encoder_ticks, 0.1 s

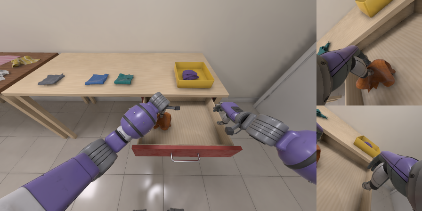R joints 26 69 -20 127 14 -50 61, 484 -294 866, 31 -1 -95, 95 -1 31, 49, tips 15 14 124, 21 79 125, 4 79 125, -13 80 122. L joints 64 4 -47 79 6 -79 45, 567 -19 765, -9 0 -100, -100 1 9, 3, tips 15 -38 124, 21 -55 126, 4 -55 125, -13 -50 122. Torso joints 412. Base. Head 0 48. Camera 172 0 1291, 67 0 -74, 0 -100 0
2346,2828,1815,3495,2205,1476,2739,49,15,14,124,21,79,125,4,79,125,-13,80,122,2775,2092,1515,2949,2114,1147,2563,3,15,-38,124,21,-55,126,4,-55,125,-13,-50,122,412,0,0,2048,2049,2594

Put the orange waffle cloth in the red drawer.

2346,2828,1815,3495,2205,1477,2739,50,15,14,124,21,78,125,4,78,125,-12,79,122,2794,2075,1519,2876,2121,1191,2552,1,15,-40,124,21,-54,125,4,-55,125,-12,-50,121,412,0,0,2048,2049,2594
